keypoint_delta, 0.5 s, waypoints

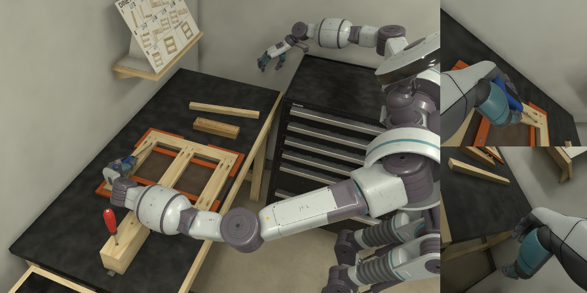R 302 1070 1857, -16 97 20, -95 -9 -30, 65, tips 21 15 153, 30 100 155, 6 100 155. L -339 1080 1110, 32 25 92, 89 -40 -20, 35, tips 19 -30 153, 29 -86 155, 7 -85 153. Base. Camera 1154, 2 66 75, 100 -3 0

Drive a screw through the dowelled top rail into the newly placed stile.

R501502503499501499499500498t500499500i501499500m500500500 L509505519486507502514494496t503462487i501523493m500515495 B500500500
